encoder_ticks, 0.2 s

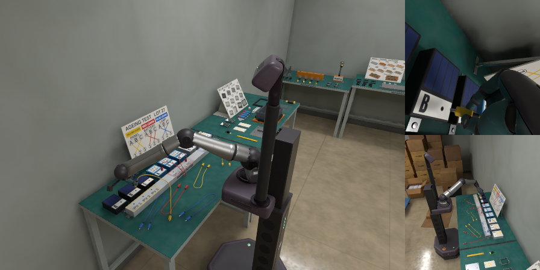R joints -33 70 17 46 -64 82 69, 628 284 96, -19 -50 -85, 94 -35 -1, 0, tips 17 38 124, 17 59 126, 6 45 63, -10 43 56, -22 42 51. Torso joints 686. Base. Camera -328 1086 1040, 47 -75 -47, -85 -53 0
1669,2840,2242,2575,1321,2985,2837,0,17,38,124,17,59,126,6,45,63,-10,43,56,-22,42,51,686,0,0,2048

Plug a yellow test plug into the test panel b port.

1668,2846,2240,2571,1320,2981,2837,0,18,45,122,17,52,124,6,45,63,-10,44,56,-22,42,51,686,0,0,2048
